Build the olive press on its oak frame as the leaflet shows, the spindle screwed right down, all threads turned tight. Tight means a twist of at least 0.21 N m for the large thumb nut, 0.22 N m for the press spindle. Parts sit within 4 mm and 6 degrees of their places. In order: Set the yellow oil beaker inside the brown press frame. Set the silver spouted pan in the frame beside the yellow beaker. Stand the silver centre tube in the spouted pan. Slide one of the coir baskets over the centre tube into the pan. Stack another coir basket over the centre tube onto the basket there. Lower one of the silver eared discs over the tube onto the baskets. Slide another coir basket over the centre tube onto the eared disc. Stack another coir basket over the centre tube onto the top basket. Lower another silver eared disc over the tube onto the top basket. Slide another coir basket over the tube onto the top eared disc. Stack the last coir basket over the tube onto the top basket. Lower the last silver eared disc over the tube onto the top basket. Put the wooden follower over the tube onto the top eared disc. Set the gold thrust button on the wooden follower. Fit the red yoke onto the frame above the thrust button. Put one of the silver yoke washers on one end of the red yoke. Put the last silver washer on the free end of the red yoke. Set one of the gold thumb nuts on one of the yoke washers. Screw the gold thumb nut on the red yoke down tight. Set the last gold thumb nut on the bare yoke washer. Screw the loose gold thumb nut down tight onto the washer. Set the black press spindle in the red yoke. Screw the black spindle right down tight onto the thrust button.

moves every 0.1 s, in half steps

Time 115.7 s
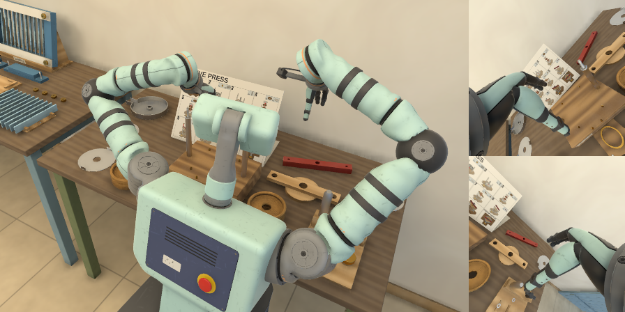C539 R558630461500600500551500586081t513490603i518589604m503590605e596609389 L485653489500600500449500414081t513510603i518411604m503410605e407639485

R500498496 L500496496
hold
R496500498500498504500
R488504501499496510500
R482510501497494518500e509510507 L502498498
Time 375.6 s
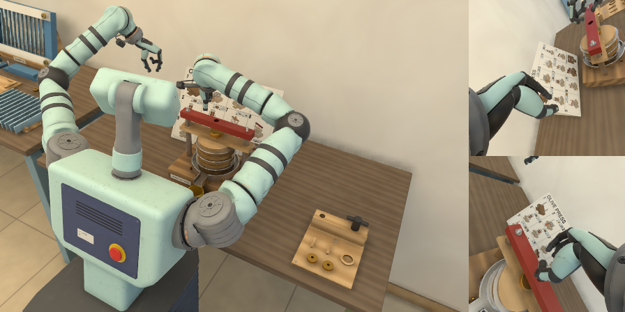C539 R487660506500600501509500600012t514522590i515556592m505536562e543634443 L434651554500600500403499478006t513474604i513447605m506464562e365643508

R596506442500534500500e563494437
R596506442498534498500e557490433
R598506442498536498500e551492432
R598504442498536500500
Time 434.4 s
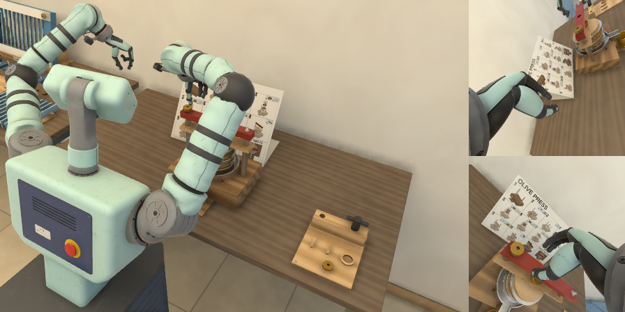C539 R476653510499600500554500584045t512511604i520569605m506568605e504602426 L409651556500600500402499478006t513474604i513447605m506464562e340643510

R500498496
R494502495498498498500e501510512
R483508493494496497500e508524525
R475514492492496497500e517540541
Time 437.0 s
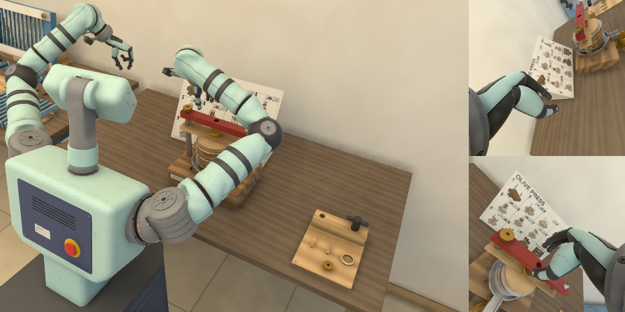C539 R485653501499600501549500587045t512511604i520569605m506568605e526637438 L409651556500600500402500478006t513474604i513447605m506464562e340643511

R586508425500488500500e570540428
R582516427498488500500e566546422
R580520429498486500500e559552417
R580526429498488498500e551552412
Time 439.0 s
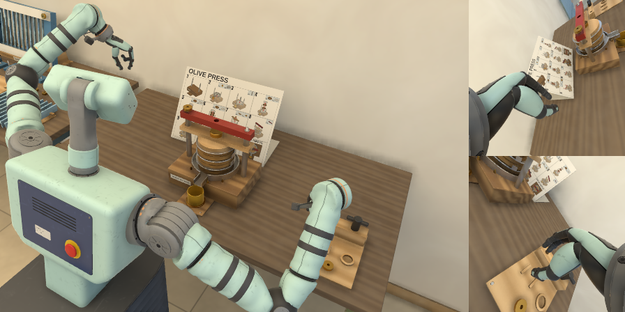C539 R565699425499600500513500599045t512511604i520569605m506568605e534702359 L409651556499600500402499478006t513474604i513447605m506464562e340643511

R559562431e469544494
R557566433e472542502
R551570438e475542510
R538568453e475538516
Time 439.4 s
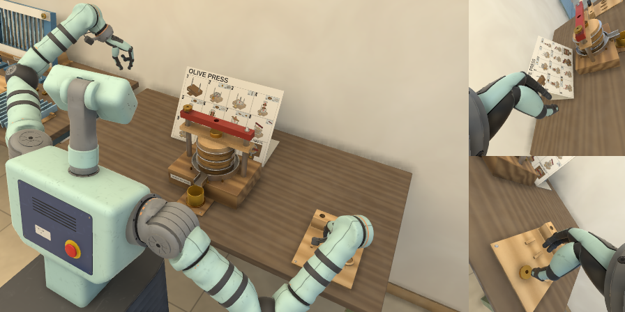C539 R577713412499600500513500599045t512511604i520569605m506568605e527711359 L409651556499600500402499478006t513474604i513447605m506464562e340643511

R523560468e480534520
R511538483
R502516494
R498504498
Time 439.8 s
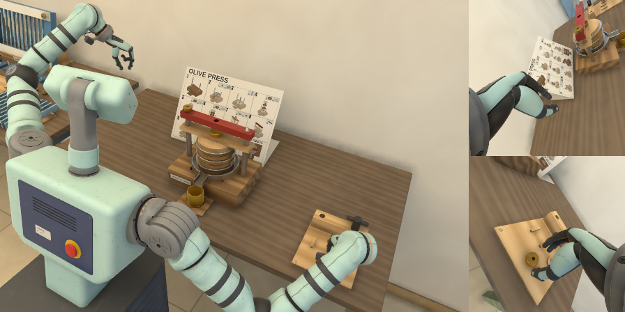C539 R580721409499600500513501599045t512511604i520569605m506568605e524716361 L409651556499600500402499478006t513474604i513447605m506464562e340643511

hold
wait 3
R498496500
R496496502
hold
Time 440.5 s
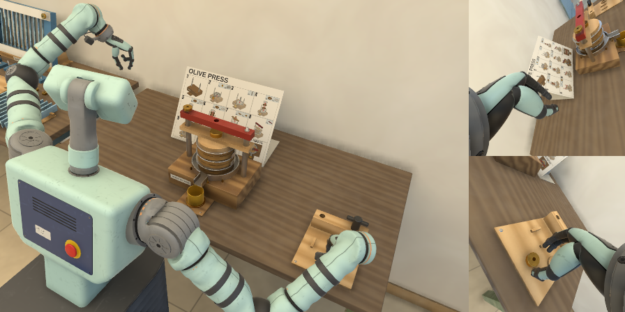C539 R579721409499600499513501599045t512511604i520569605m506568605e524716361 L409651556499600500402499478006t513474604i513447605m506464562e340643511

hold
hold
R497516506
R497534512502500500500t500504500i500497500m500498500
R499536508t500506500i500495500m500495500
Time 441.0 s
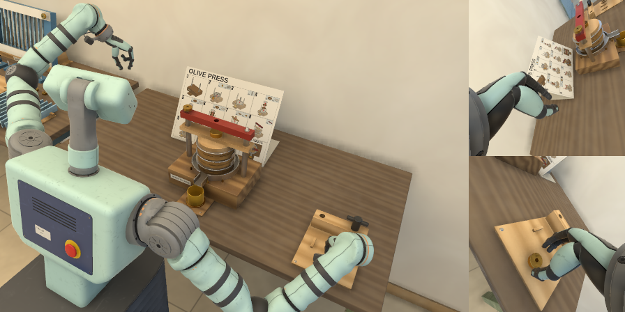C539 R579725411499600500513500599044t513511604i520568605m506568605e522719363 L409651556499600500402499478006t513474604i513447605m506464562e340643511

R498532500i500495500e484522523
R498520498t500501500i500499500m499500500
Rt500505500i500497500m500498500
Rt500501500i500498500
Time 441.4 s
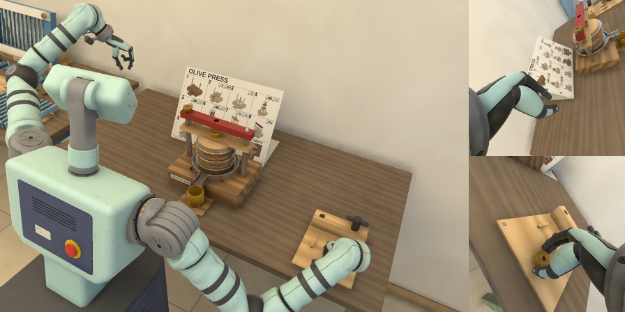C539 R579730411499600500513500599036t513516604i520564605m505565605e520722366 L409651556499600500402499478006t513474604i513447605m506464562e340643511

Rt500503500
Rt501510498i499494499m500495499
Rt501517496i499491498m499492498
Rt502518495i499490498m499491498
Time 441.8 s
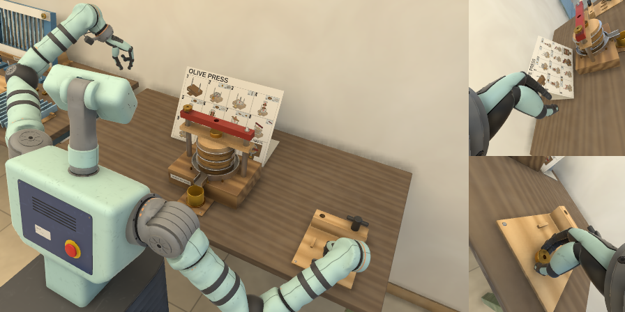C539 R579730411499600500513500599026t513522604i520560605m505560604e520722366 L409651556499600500402499478006t513474604i513447605m506464562e340643511

Rt501517495i499490498m500491497
Rm500491497
Rm500491497
hold
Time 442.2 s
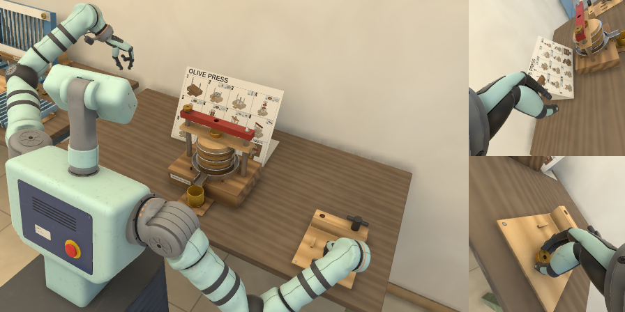C539 R579730411499600500513500599024t513522604i520558605m505559604e520722366 L409651556499600500402499478006t513474604i513447605m506464562e340643511

Rt501517495
R498494498
R498484498
R498472500
R491454509
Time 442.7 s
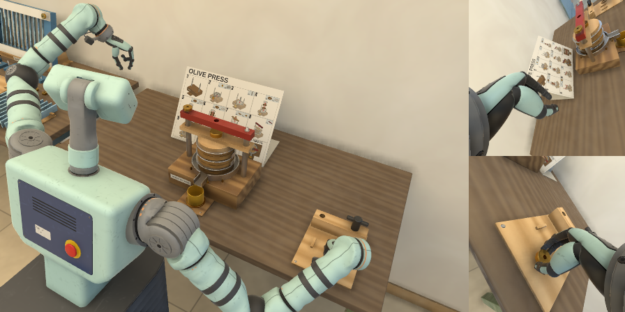C539 R579727411499600500513500599024t513523604i520558605m505559604e521721365 L409651556499600500402499478006t513474604i513447605m506464562e340643511

R480440522
R465430539e526472494
R452426556e528470502
R447426565e533466505
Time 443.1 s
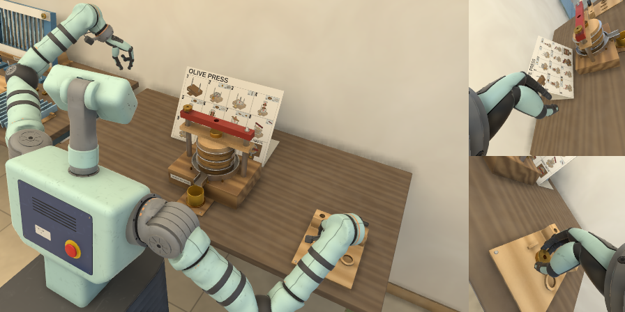C539 R572714419500600500513500599024t513523604i520558605m505559604e526714362 L409651556499600500402499478006t513474604i513447605m506464562e340643511

R443430567e535462511
R442434571502498500500e536460517
R442434571e538454525
R442434571e541450533
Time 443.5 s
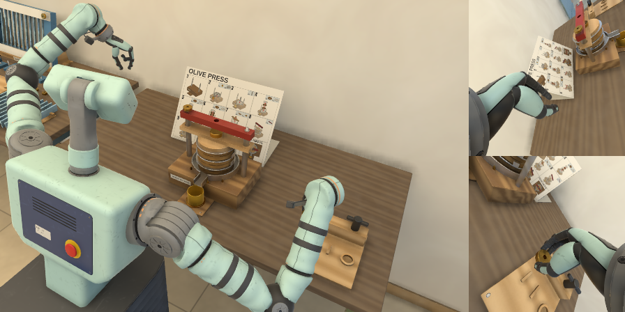C539 R560700435500600499513501599024t513523604i520558605m505559604e534705365 L409651556499600500402499478006t513474604i513447605m506464562e340643511

R440436571e541444539
R440436571e538438545
R442434571e536434551
R442434571e533432560
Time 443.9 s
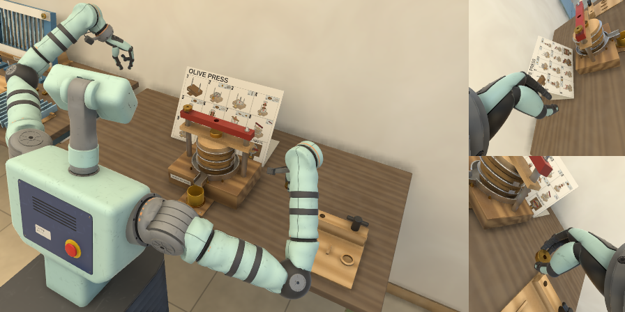C539 R548686451500600499513501599024t513523604i520558605m505559604e543690374 L409651556499600500402499478006t513474604i513447605m506464562e340643511

R442434571e527430566
R442434571e520430573
R440434571t500517495m500491498e513436581
R440434571e505442590
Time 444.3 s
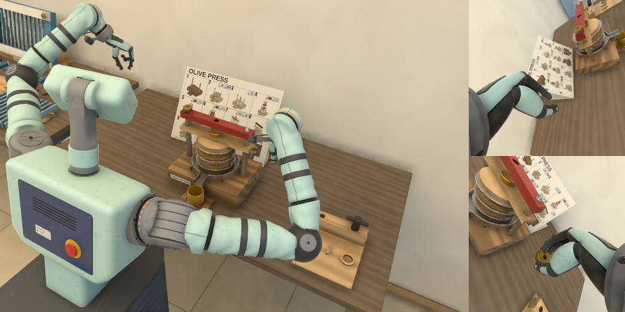C539 R535673467500600499513501599024t513523604i520558605m505559604e548674388 L409651556499600500402499478006t513474604i513447605m506464562e340643511

R440434571e496446597
R440436573e488452597
R440442573e478458600
R445460565e475474588
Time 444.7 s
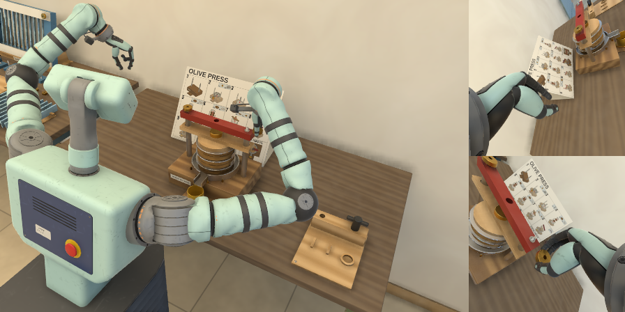C539 R523661483500600499513501599024t513523604i520558605m505559605e546663409 L409651556499600500402499478006t513474604i513447605m506464562e340643510

R454478552
R472492530
R491498509
R500500498
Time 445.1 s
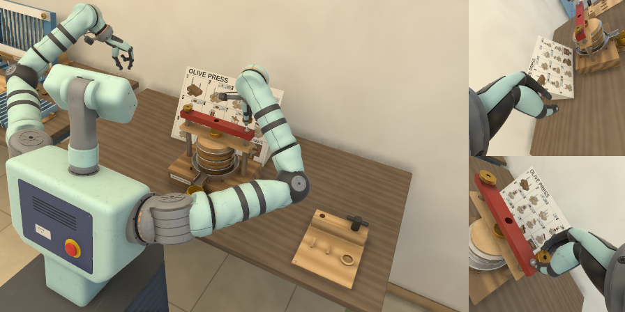C539 R517659491500600500513500599024t513523604i520558605m505559605e543660417 L409651556499600500402499478006t513474604i513447605m506464562e340643511

R500500496
hold
hold
hold
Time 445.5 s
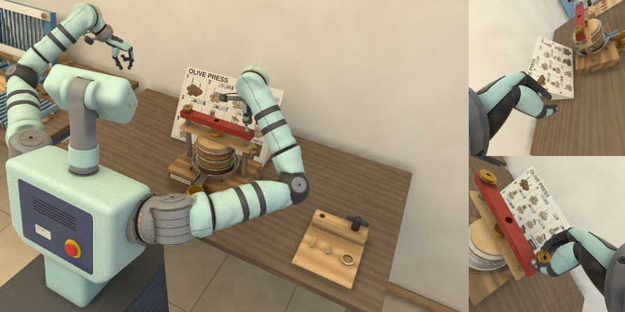C539 R517660491500600500513500599024t513523604i520558605m505559605e543661417 L409651556499600500402499478006t513474604i513447605m506464562e339643510

R502502498
R502508498
R502510498500500502500
R500508498
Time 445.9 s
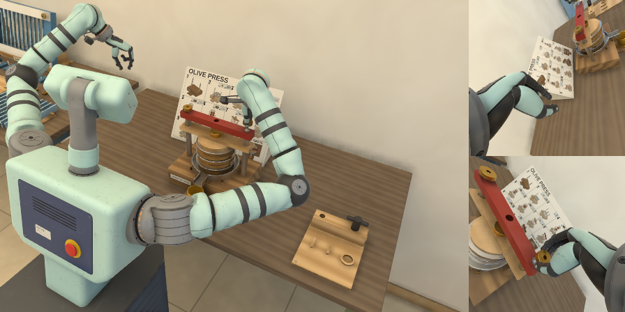C539 R517662491499600500513500599024t513523604i520558605m505559605e544663417 L409651556499600500402499478006t513474604i513447605m506464562e339643510

hold
R500500498
hold
hold
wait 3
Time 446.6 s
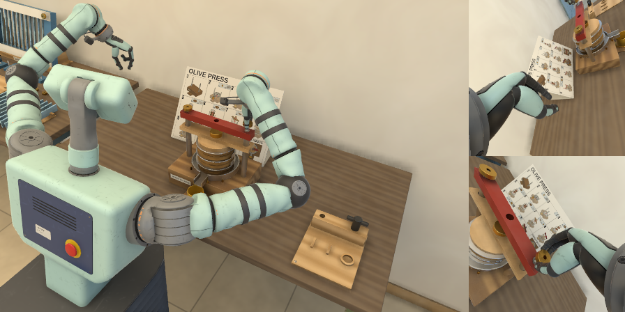C539 R517663491499600500513500599024t513523604i520558605m505559605e544663417 L409651556499600500402499478006t513474604i513447605m506464562e339643510

R500496494
hold
hold
R500498498
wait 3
R498496498
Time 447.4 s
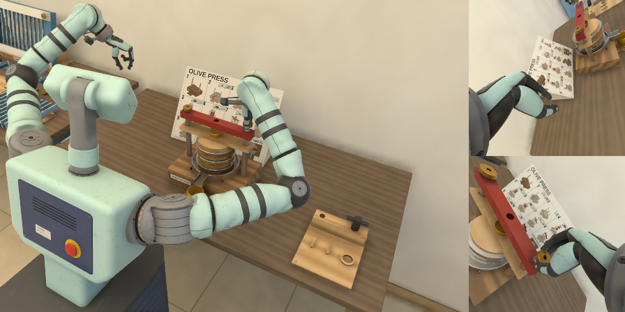C539 R517663491499600500513500599024t513523604i520558605m505559605e544663416 L409651556499600500402499478006t513474604i513447605m506464562e340643511

hold
R500498498
hold
hold
hold
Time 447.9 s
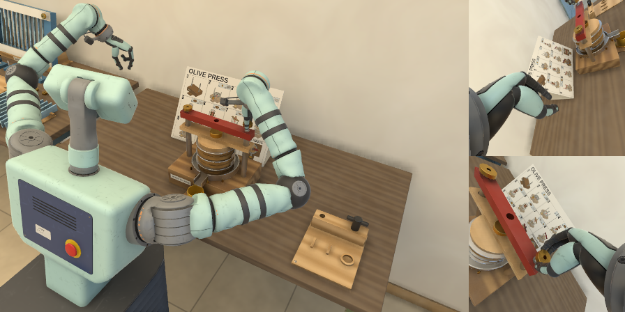C539 R517663491499600500513500599024t513523604i520558605m505559605e544664416 L409651556499600500402499478006t513474604i513447605m506464562e340643511

R500500498502500500500t500516495m500490496
R500506498
R500508498
R500506498
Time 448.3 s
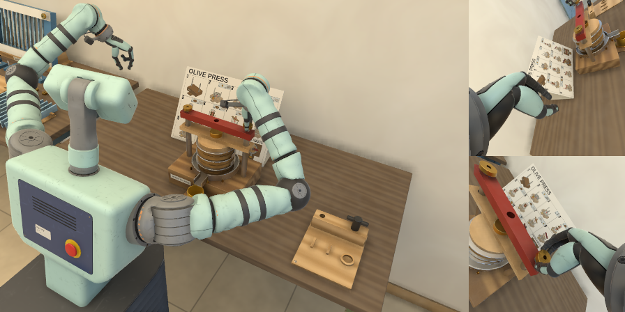C539 R517665491499600501513499599024t513522604i520558605m505559605e544665416 L409651556499600500402499478006t513474604i513447605m506464562e339643510

hold
R500500496
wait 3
R500500498t500509498i499496499m500495499
Rt500499500i500499500m500499500
Ri500501500m500501500
Rt500499500i500502500m500502500
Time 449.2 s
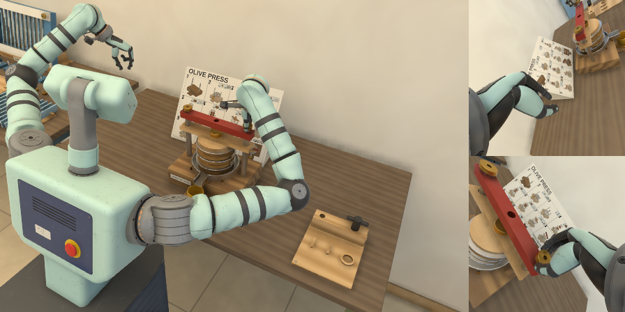C539 R517665491499600501513499599027t513520604i520559605m505560605e544666416 L409651556499600500402499478006t513474604i513447605m506464562e340643511

Rt500499500i500502500m500502500
Rt500498500i500503500m500503500
Rt500496500i500504500m500503500
Ri500502500m500501500
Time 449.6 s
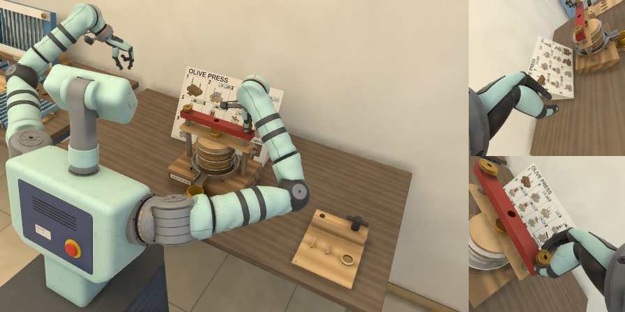C539 R517665491499600501513499599033t512518604i520563605m505563605e544666416 L409651556499600500402499478006t513474604i513447605m506464562e340643511

Rt500496500i500502500m500501500
hold
R502496502
R505496514498500500500
R499496518i500501500m500501500
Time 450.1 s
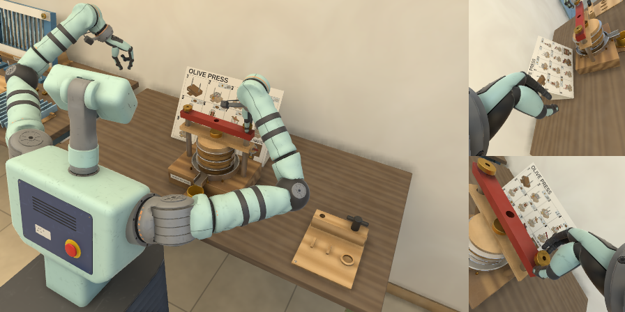C539 R518665493499600500512500599037t512514604i520564605m505564605e543666417 L409651556499600500402499478006t513474604i513447605m506464562e339643510

R485496515500500498500e488506527
R479498516t501503500
R484498521t502506500
R492498525t502508500
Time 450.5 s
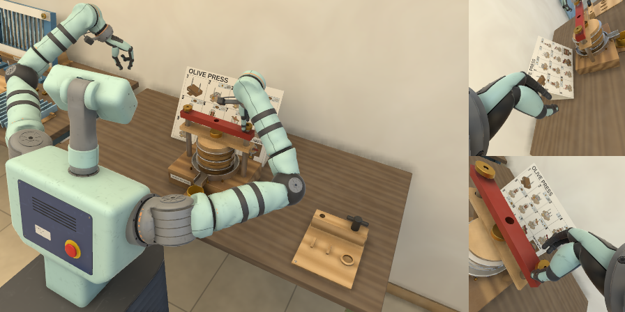C539 R515665496500600500512500599045t513507604i520565605m505565605e541666422 L409651556499600500402499478006t513474604i513447605m506464562e340643511

R504498526t501510500
R518498521t499511500
R529498512t496510499
R534498499t493508499
